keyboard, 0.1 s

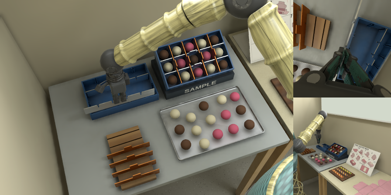R -174 1099 707, -2 100 -2, -31 1 95, 2. Base. Camera 2100, -5 84 54, 100 6 0

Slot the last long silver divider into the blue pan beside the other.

> a3 f1 w21 x2
